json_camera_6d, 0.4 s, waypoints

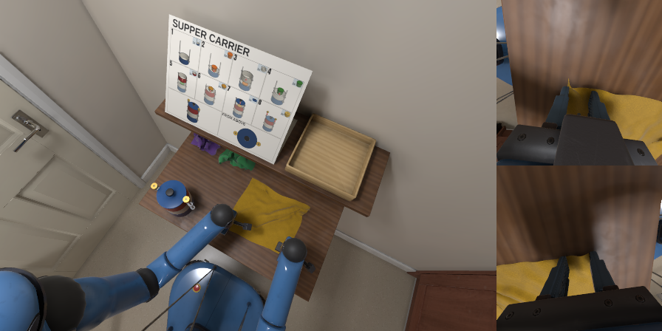R 146 349 968, 0 37 93, -47 82 -32, 37. L -84 245 1008, 1 36 93, 47 -82 32, 35. Base. Camera 1037, 2 -40 -92
{"right": {"position": [0.146, 0.349, 0.968], "rotation": [0.884, 0.434, -0.174, -0.468, 0.822, -0.325], "gripper": 0.037}, "left": {"position": [-0.084, 0.245, 1.008], "rotation": [-0.882, -0.437, 0.176, 0.471, -0.824, 0.315], "gripper": 0.035}, "base": [0.000, 0.000, 0.000]}

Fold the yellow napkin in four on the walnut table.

{"right": {"position": [0.149, 0.343, 0.972], "rotation": [0.884, 0.433, -0.174, -0.467, 0.828, -0.312], "gripper": 0.028}, "left": {"position": [-0.081, 0.241, 1.013], "rotation": [-0.882, -0.437, 0.176, 0.471, -0.824, 0.315], "gripper": 0.025}, "base": [0.000, 0.000, 0.000]}
